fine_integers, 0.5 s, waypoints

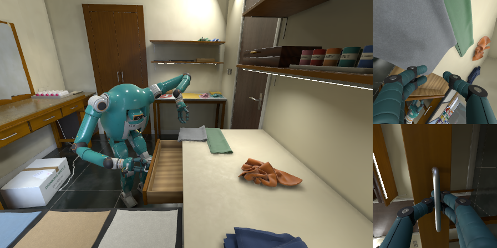R 532 -161 725, 68 73 -8, -5 -6 -100, 0, tips 0 0 143, 12 1 145, -12 3 144. L 475 223 916, 62 -22 -75, 77 0 64, 30, tips 0 24 146, 12 -23 147, -12 -23 146. Base. Camera 1329 -631 1347, -66 67 -36, 71 71 1
53179,-16145,72464,-15622,6194,-5739,0,0,-22,14287,1151,132,14522,-1152,254,14408,47516,22318,91568,18123,16729,4315,3048,0,2449,14557,1151,-2309,14660,-1151,-2309,14647,0,0,0

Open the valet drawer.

51053,-18261,72464,-15630,6187,-5747,0,0,2243,12684,1151,-1835,13332,-1152,-1429,13441,47482,22305,91528,18115,16705,4190,3064,0,2459,14574,1151,-2302,14683,-1152,-2320,14675,1,-6,1
